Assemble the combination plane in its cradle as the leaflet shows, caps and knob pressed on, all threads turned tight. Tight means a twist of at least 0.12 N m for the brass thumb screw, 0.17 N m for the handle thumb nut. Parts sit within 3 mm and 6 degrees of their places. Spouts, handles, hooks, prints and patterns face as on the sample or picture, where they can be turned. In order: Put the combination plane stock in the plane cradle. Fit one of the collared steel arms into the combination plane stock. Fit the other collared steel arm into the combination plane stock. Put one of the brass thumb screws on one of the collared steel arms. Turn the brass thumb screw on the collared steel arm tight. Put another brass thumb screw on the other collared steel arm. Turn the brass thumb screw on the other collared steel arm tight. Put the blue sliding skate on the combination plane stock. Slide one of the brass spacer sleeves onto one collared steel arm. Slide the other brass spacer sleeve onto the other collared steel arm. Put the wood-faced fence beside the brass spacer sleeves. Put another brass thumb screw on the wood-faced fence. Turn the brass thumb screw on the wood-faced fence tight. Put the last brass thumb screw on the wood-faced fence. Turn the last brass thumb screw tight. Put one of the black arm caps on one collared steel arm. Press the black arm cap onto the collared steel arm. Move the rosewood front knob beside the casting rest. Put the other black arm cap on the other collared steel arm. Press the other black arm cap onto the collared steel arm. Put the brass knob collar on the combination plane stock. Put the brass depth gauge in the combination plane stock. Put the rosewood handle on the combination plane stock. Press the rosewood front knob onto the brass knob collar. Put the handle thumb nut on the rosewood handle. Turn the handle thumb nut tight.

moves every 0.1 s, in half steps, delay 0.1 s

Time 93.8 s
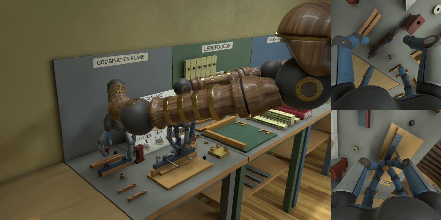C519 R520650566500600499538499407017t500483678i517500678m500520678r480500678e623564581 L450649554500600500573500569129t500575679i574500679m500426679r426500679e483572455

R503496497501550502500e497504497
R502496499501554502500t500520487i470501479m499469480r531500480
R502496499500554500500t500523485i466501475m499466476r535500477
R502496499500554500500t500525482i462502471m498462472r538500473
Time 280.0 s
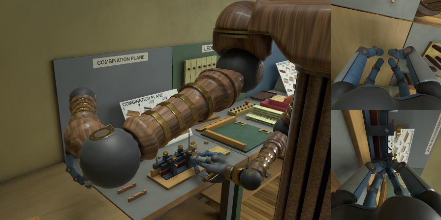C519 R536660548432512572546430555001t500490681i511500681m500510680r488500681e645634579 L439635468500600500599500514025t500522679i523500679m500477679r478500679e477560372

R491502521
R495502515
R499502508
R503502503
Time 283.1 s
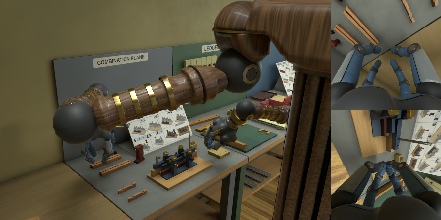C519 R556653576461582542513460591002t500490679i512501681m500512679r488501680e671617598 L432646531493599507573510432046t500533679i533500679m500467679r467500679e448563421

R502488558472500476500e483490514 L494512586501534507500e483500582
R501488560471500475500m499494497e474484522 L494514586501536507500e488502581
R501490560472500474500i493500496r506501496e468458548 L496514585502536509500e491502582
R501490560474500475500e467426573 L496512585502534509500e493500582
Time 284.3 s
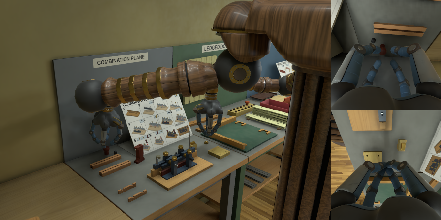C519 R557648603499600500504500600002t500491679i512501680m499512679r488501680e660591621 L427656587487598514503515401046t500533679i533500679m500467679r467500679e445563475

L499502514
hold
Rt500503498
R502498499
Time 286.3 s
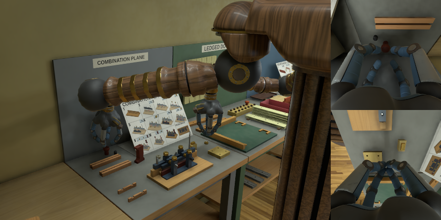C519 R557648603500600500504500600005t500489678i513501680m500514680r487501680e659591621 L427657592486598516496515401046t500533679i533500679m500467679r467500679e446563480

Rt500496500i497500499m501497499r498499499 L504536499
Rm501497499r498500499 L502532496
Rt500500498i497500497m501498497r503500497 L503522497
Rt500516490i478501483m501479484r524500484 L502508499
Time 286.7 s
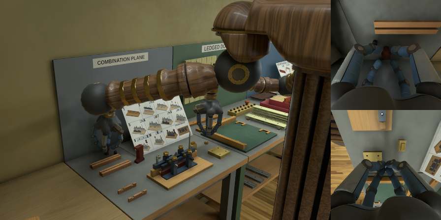C519 R557649603500600500504500600007t500486679i512501680m500512680r486500679e659591621 L427665592486598515496514401046t500533679i533500679m500467679r467500679e448568481

Rt500529480i461501465m501462466r541500467
Rt500531476i457501459m501458460r543500460
Rt500524482i465501469m500466470r536500470 L502498499
Rt500518487i473500477m500473478r528499478
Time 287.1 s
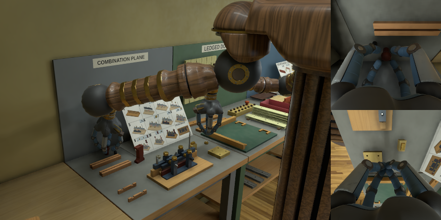C519 R557648603500600500504500600000t500491676i509500677m500509676r491500676e659591621 L427667592486598515496514401046t500533679i533500679m500467679r467500679e448569481

Rt500512492i480499485m499481486r520499486
Rt500506496i489499492m499489492r512499492
Rt500500499i497499498m498498498r503499498
Rt500498500i502498500m499502500r499500500
Rt500498500m499502500
hold
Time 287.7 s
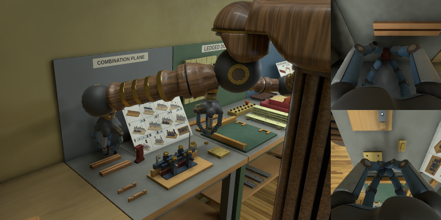C519 R557649603500600500504500600006t500487677i512500677m499512676r488500677e659591621 L427667592485598515496514401046t500533679i533500679m500467679r467500679e448569481

Rm499500500
Rt500501500i499499500m499499500
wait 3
Ri498498499r502501499
Rt500502499
hold
Rt500499501i507498503m498501501r494501503
Rt500484506i526498510m498519507r475501510
Rt500449511i572498511m499552510r428501511
Rt500424506i606500491m500583505r394500492
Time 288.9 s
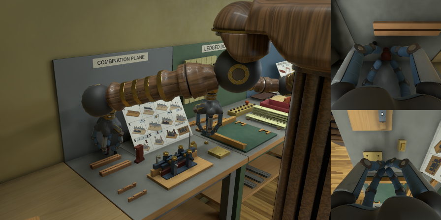C519 R557648603500600500504500600015t500483679i520497681m497517679r480500681e659591621 L427667592485598515496514401046t500533679i533500679m500467679r467500679e448569481

Rt500430497i598501476m501575497r395500470
Rt500457493i567502469r435500470
Rt500476493i533502478m501524492r470500480
Rt500488496r490500491
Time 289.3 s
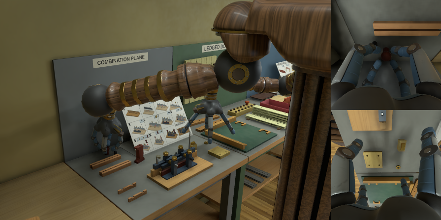C519 R557648603500600500504500600180t500401683i632498669m498601683r365501667e659591621 L427667592485598515496514401046t500533679i533500679m500467679r467500679e448569481

Rt500492497m501505497r495500495
Ri504500496m501501499r495500496
Rt500511500i503500497m501495500r495500496 L502498499t500495500i495500500m500505500r505500500
Rt500515500m501490500 L502500499
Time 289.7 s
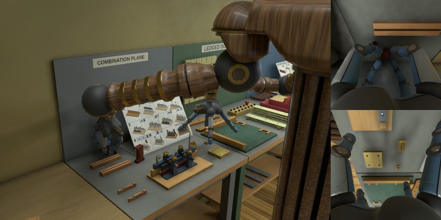C519 R557648603500600500504500600195t500388678i644499659m499610679r358501661e659591621 L427667592485598515496514401046t500533679i533500679m500467679r467500679e448569481

Ri503501498m501489500 Lt500495500i495500500m500505500r506500500
Rt500508500m501489500 L502500499t500495500i494500500m500506500r506500500
Rt500505500m500489500r499499499 Lt500495500i494500500m500505500r506500500
Rt500505500m500489500 Lt500495500i494500500m500506500r506500500
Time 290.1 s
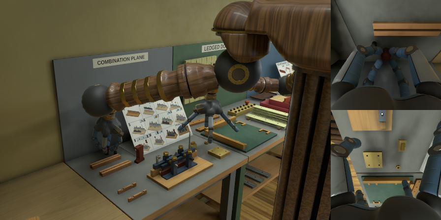C519 R557648603500600500504500600175t500404679i645500658m500598679r355501659e659591621 L427667592485598515496514401035t500527679i527500679m500473679r473500679e448569481

Rt500505500m500489500 Lt500498499i497500498m500503498r504500498
Rt500507500m500489500 Lt500493496i489500494m500511494r511500494
Rt500507500m500489500 L502496499t500488493i482500489m500518489r519500489
Rt500508500m500488500 L502488499t500486492i479500488m500521488r521500488
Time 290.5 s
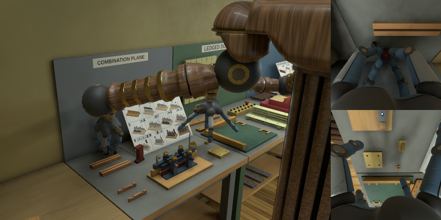C519 R557648602500600500504500600154t500411679i646500657m500584679r356500659e659591621 L427667592485598515496514401030t500524679i525500679m500475679r476500679e448569481

Rt500507500m500488500 L502484499i480500489m500520489
Rt500508500m500488500 L502488499e501492510
Rt500508500m500488500
Rt500508500m500488500 Lr520499489
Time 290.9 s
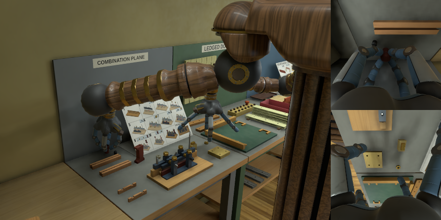C519 R557648602500600500504500600130t500421679i646500657m500570679r356500659e659591621 L427665592485598515496514401027t500523678i524500678m500476678r477501679e448567481

Rt500508500m500488500
Rt500510500m500488500
Rt500512500m500488500
Rt500512500m500487496
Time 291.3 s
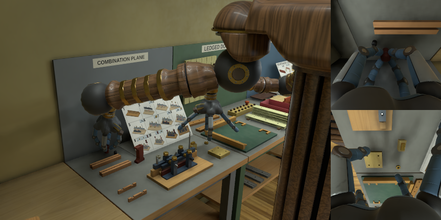C519 R557649603500600500504500600105t500431679i646500657m500556679r356500659e659591621 L427665592485598515496514401027t500523678i524500678m500476678r477500679e448567481

Rt500512500m500487491
Rt500512500m500489489
Rt500512498m500489488
Rt500512493m500489492
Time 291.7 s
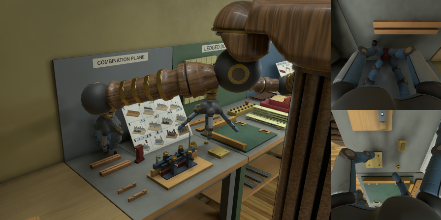C519 R557648603500600500504500600072t500447679i646500657m500539671r356500659e659591621 L427665592485598515496514401027t500523678i524500678m500476678r477500679e448567481

Rt500511489m500491495
Rt500510488m500497498 Li481502490m501520490
Rt500512491m500497500
Rt500510495m500498500
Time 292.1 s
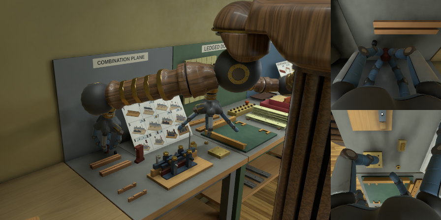C519 R557648603500600500504500600049t500461670i646500657m500529663r356500659e659591621 L427665592485598515496514401027t500523678i524500678m500476678r477500679e448567481

Rt500506500m500499500
Rt500496502i498500502m500495497r500500499
Rt500493501i500500501m500499500r498500498 Lm501520489r521498488
Rt500500498
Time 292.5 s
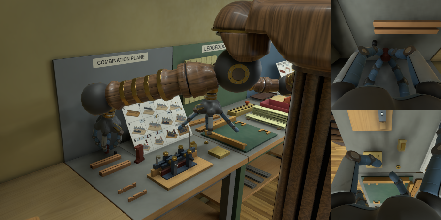C519 R557649603500600500504500600037t500470665i646500657m500527662r356500660e659591621 L427665592485598515496514401028t500523678i524500678m500476679r477500679e448567481

Rt500506497
Rt500504497i499500501m500497498r497500497
Rt500502499i501500499m500501500r497500497 L505492496
Rt500502500r496500496 L512478490
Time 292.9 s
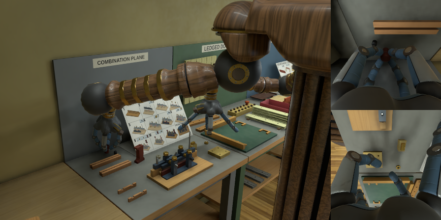C519 R557648603500600500504500600035t500472662i645500659m500526662r357500660e659591621 L427665592485598515496514401028t500523678i524500678m500476679r477500679e448567481

Rt500502501 L525464474
L542458448e484482453
Rr497500497 L557464428e483482433
L565480416e487494429
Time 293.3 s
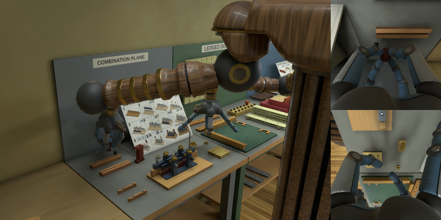C519 R557649603500600500504500600034t500473663i645500659m500527662r357500661e660591621 L432659586485598515496515401028t500523678i524500678m500476679r477500679e445564474

L570494412e492500428
Rr497500497 L570500412e496504430
L568500410e499502430
Rr497500497 L567500409e501502431
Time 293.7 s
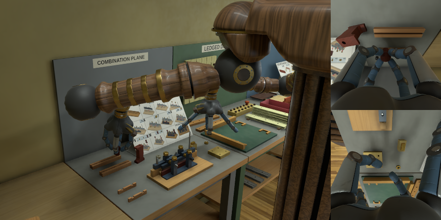C519 R557648602500600500504500600034t500473663i645500659m500527662r359500662e659591621 L447656567485598516496515401028t500523678i524500678m500476679r477500679e443563456

Rr497500497 L564502412e505508432
L556506418e506506439
Rr497500497 L542514438
Rr497500497 L519530470
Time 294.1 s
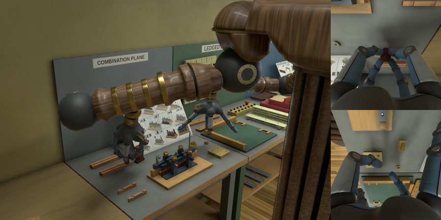C519 R557648602500600500504500600034t500473663i645500659m500527662r361500663e659591621 L460656548485598516496515401028t500523678i524500678m500476679r477500679e444563439

Rr497500497 L505538493
Rr496500496 L500534500
L500520500
Rr494500495 L504508499
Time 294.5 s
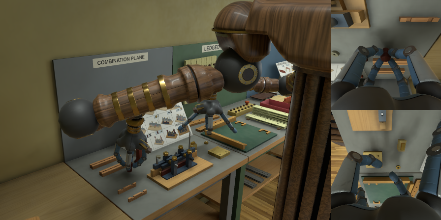C519 R557649603500600500504500600034t500473663i645500659m500527662r363500665e659591621 L462664545485598515496515401028t500523678i524500678m500476679r477500679e445568437

hold
hold
Rr495500496
Rr495500496
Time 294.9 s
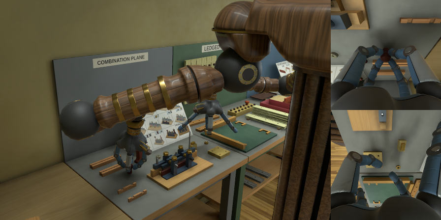C519 R557648602500600500504500600034t500473663i645500659m500527662r361500664e659591621 L462665545485598515496514401028t500523678i524500678m500476679r477500679e446568437

Rr495500496
Rr496500496 L502498499
hold
hold
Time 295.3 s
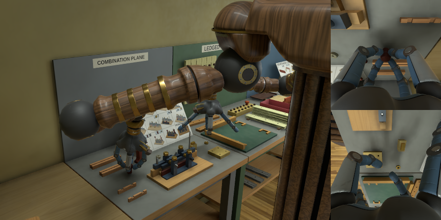C519 R557649602500600500504500600034t500473663i645500659m500527662r356500660e659591621 L462665545486598515496514401028t500523678i524500678m500476679r477500679e446568437

L503502500501500502500
L503506500503502503500
L503508497503502503500
L503508497501500504500
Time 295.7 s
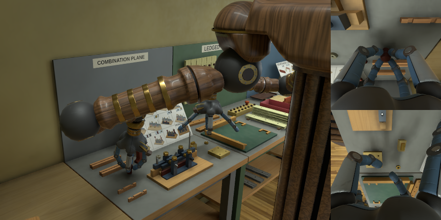C519 R557648602500600500504500600034t500473663i645500659m500527662r355500658e659591621 L462666545485598516495515401028t500523678i524500678m500476679r477500679e446569437

L503506500
hold
Lt500488494i481500490m500520489r521500488
hold
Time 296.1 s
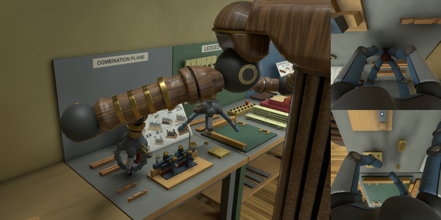C519 R557648602500600500504500600034t500473663i645500659m500527662r355500658e659591621 L462667545483597516495516401027t500523678i524500678m500476678r477500678e446570437

Lt500491496i485500493m500516492r516500492
Lt500497499i495500498m500505498r506500498
Lt500501500i501500500m500499500r500499500
L502500499i501500500r499499500
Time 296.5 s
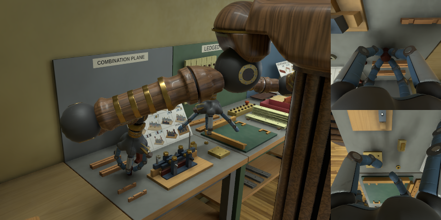C519 R557648602500600500504500600034t500473663i645500659m500527662r355500658e659591621 L462667545483597516495516401028t500523678i524500678m500476678r477501679e446570437

Lt500501499i502500499m500498499r498499499
Lt500502499i502500499m500498499r498500499
Lt500506500i506500500m500494500r494500500
Lt500508500i507500500m500493500r493500500
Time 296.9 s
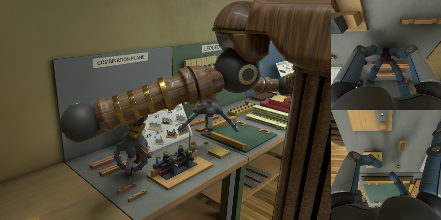C519 R557649602500600500504500600034t500473663i645500659m500527662r355500658e659591621 L462667545483597516495516401034t500526678i527500678m500473678r474500678e446570437

Lt500505501i505500501m500495501
hold
hold
hold
L502482499
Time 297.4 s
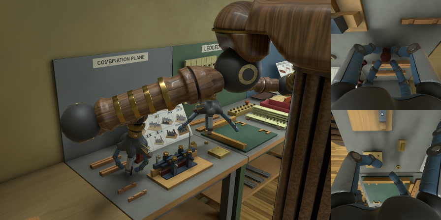C519 R557648602500600500504500600034t500473663i645500659m500527662r355500658e659591621 L462667545483597516495516401046t500532679i533500679m500467679r467500679e446570437

L502466499
L498454501
L490454506499502498500e489466509
L466470519496510495500
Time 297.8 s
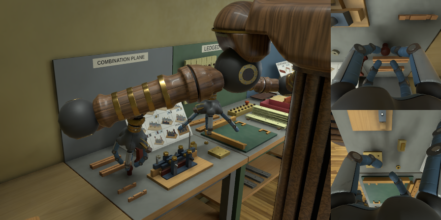C519 R557648602500600500504500600034t500473663i645500659m500527662r355500658e659591621 L462661545483597516495516401046t500532679i533500679m500467679r467500679e445567436

L445486528493514495500
L462496520495510497500t500501500
hold
hold
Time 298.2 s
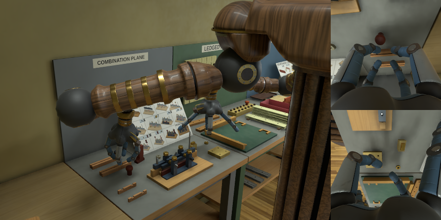C519 R557649603500600500504500600034t500473663i645500659m500527662r355500658e659591621 L453658549487598514487512402046t500533679i533500679m500467679r467500679e443561440

L504498499501500502500
L497498503500502500500t500497500i497500500m500503500r502500500
L465500527495512497500t500491500i495500500m500505500r508500500
L435500553492522494500t500495500i495500500m500505500r510500500
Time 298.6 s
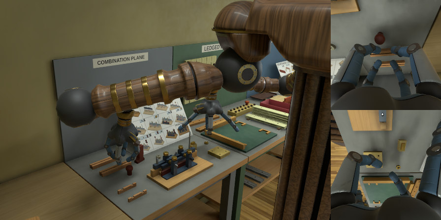C519 R557648602500600500504500600034t500473663i645500659m500527662r355500658e659591621 L452657550488598514486512402044t500532679i532500679m500468679r468500679e443561441

L435500579489526491500t500495500i494500500m500506500r505500500e494486595
L453500593491528489500t500496500i494500500m500506500r504500500e499490613
L473496601492528491500t500498499i498500499m500502499r502500499
L485496602494526492500t500494497i491500496m500509496r510500496
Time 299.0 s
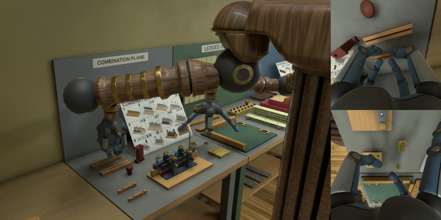C519 R557649603500600500504500600034t500473663i645500659m500527662r355500658e659591621 L439658568498600507466506406030t500524679i525500679m500475679r476500679e442558459

L495498602494524492500t500498499i497500499m500504499r503500499
L501498594495522494500t500494498i490500496m500510496r508500496e533510619
L503498571496518495500t500491496i486500493m500514493r512500494e531502592
L501498544500512497500t500502502i503500502m500496502r496500502
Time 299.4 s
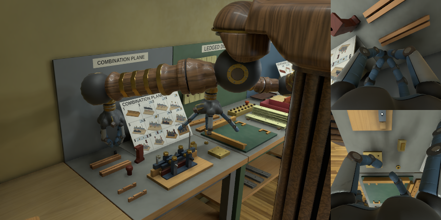C519 R557649603500600500504500600034t500473663i645500659m500527662r355500658e659591621 L438658590506600502450504413017t500519677i517500676m500483676r483500675e447560485

L503498519
hold
Lr496500502
hold
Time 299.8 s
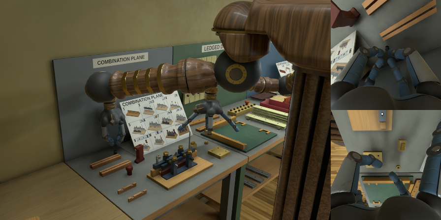C519 R557648602500600500504500600034t500473663i645500659m500527662r355500658e659591621 L438658594507600502447505415025t500522679i522500678m500478678r478500678e450560492

hold
hold
L502498499
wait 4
L500498497
hold
hold
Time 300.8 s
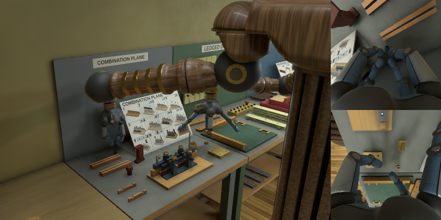C519 R557649603500600500504500600034t500473663i645500659m500527662r355500658e659591621 L438658594507600502447505415026t500522679i522500679m500477679r478500679e450560492

hold
L502508499
L503520500
L503532500
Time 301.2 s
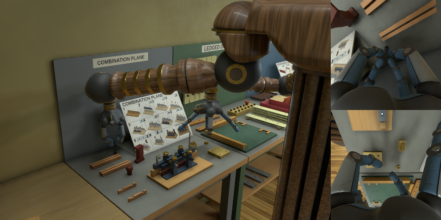C519 R557648603500600500504500600034t500473663i645500659m500527662r355500658e659591621 L437660593507600502447505415026t500522679i522500679m500477679r478500679e450561492

L502540499
L502540499
L502532499
L503524497498500501500e513514521
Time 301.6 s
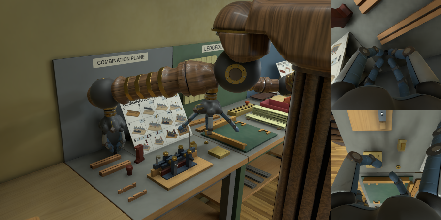C519 R557649603500600500504500600034t500473663i645500659m500527662r355500658e659591621 L437668594507600502447505415026t500522679i522500679m500477679r478500679e452566494

L503518497e511510519
L502508499e508504512
hold
hold
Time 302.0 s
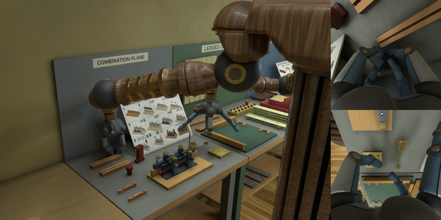C519 R557649603500600500504500600034t500473663i645500659m500527662r355500658e659591621 L438672594507600501447504415026t500522679i522500679m500477679r478500679e453568495

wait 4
L502500499t500495500i495500500m500505500r504500500
hold
L503500500t500495500i495500500m500505500r505500500
Lt500495500i495500500m500505500r505500500
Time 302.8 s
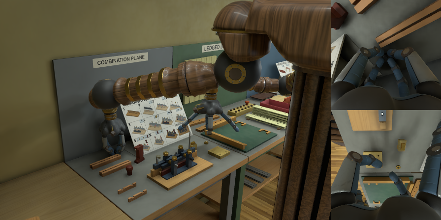C519 R557648603500600500504500600034t500473663i645500659m500527662r355500658e659591621 L438672594506600501447504415021t500520679i520500679m500479679r479500679e453568495

Lt500495500i495500500m500505500r505500500
Lt500499500i494500500m500501500r505500500
Lt500498499i497500498m500504498r503500499
Lt500495497i493500495m500509495r507500496
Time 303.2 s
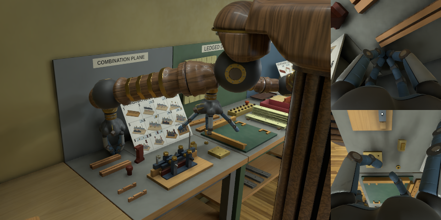C519 R557648602500600500504500600034t500473663i645500659m500527662r355500658e659591621 L438672594506600501447504415013t500515680i516500680m500483680r484500680e453568496

Lt500491495i488500492m500513493r511500493
Lt500491495i487500493m500513493r512500493
L503492497
L503486497
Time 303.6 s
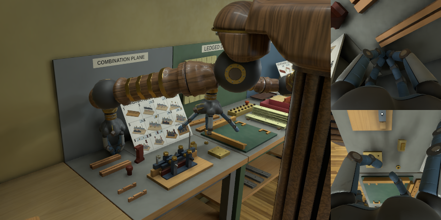C519 R557649603500600500504500600034t500473663i645500659m500527662r355500658e659591621 L438672594506600501447504415011t500514679i515500679m500484679r485500679e453568496

L500488497
L502494499
hold
hold
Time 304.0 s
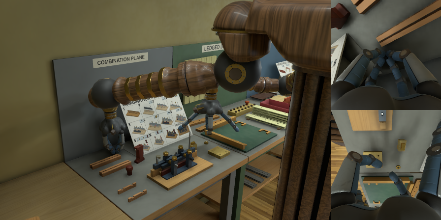C519 R557648603500600500504500600034t500473663i645500659m500527662r355500658e660591621 L438671594507600501447504415011t500514679i515500679m500484679r485500679e453567495

hold
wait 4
L496484493504504502500
L491466487508506506500
L483444477512510511500
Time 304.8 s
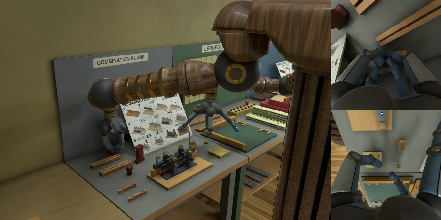C519 R557649603500600500504500600034t500473663i645500659m500527662r355500658e659591621 L437669593505600503446505416011t500514679i515500679m500484679r485500679e452566494

L477428467516514515500e466456429
L477424454518518519500e465452409
L484434440520518520500e470460397
L491454424518518521500
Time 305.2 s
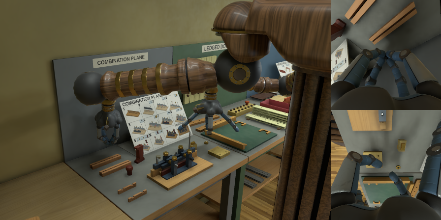C519 R557649602499600500504500600034t500473663i645500659m500527662r355500658e660591621 L432656587495599514437507423011t500514679i515500679m500484679r485500679e444557477

L500474411518518521500
L513490405517518523500
L528498403515518524500e505502380
L544500410516518525500e513508389
